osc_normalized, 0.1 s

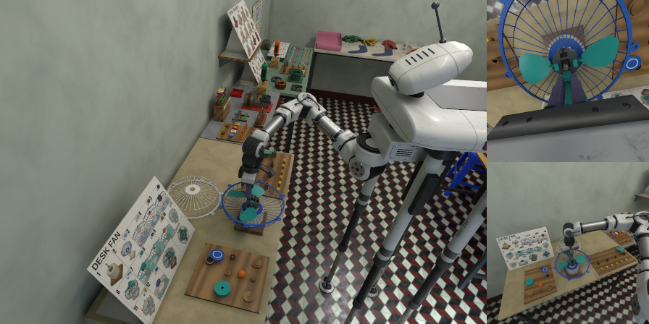R 686 25 169, 1 0 -100, 20 98 0, 13. Base. Camera 732 970 1044, -1 -79 -61, -100 -2 5

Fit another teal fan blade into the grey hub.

[0.000, -0.001, -0.016, 0.000, 0.000, 0.000, 1.00, 0.000, 0.000, 0.000]
